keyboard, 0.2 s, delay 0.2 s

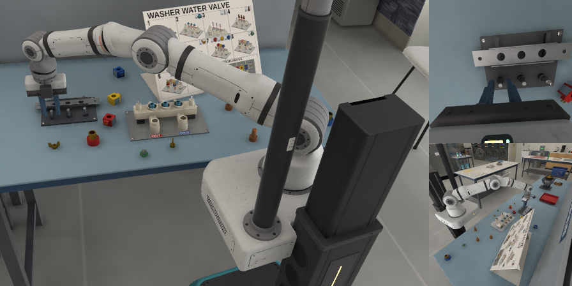R -435 857 1101, 0 100 0, 96 0 27, 27. Base. Camera 893, 6 65 76, 100 -9 0

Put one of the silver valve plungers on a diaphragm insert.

> r1 x27
